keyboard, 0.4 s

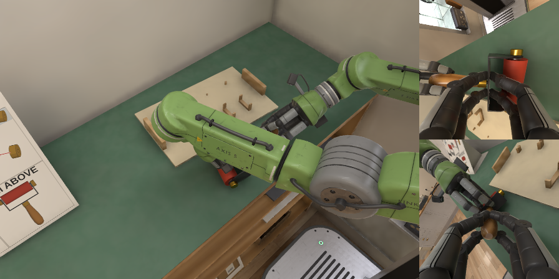R 151 623 485, -79 52 -33, 8 61 79, 0, tips 19 -4 146, 18 7 146, -18 4 146, -18 -7 146. L 75 661 454, 51 83 24, -77 56 -31, 0, tips 18 5 146, 18 -7 146, -18 -7 146, -18 6 146. Base. Camera 712, 1 80 60, 100 -1 0

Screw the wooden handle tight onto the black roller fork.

R> a1 z27 thumb 0 -21 5 index 0 23 7 middle 0 25 7 ring 0 -23 7
